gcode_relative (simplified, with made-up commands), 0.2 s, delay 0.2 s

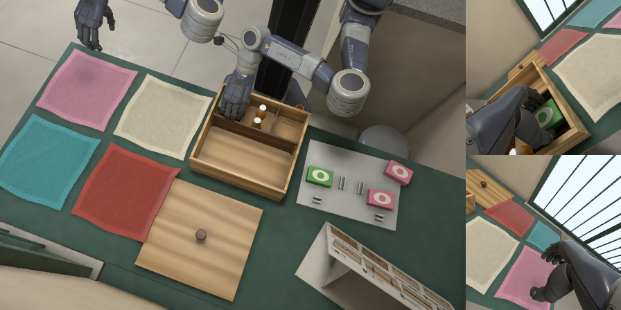R 439 -433 242, 0 0 -100, 100 0 0, 62, tips 15 8 125, 21 85 125, 4 86 125, -12 86 122, -28 89 109. L 400 -45 88, 1 0 -100, -100 -1 -1, 50, tips 15 -13 124, 21 -80 125, 4 -76 125, -13 -81 122, -28 -85 110. Base. Camera 949 132 1130, -35 -9 -93, -40 91 7

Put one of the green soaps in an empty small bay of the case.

T1 G91 G1 X0.0 Y0.0 Z0.0 A0.0 B0.0 C0.0 S62.7
T2 G91 G1 X-0.3 Y-0.2 Z0.4 A0.0 B0.0 C0.0 S62.6
T2 M100 (thumb) -0.1 1.6 0.6
T2 M100 (middle) 0.7 -2.6 -0.2
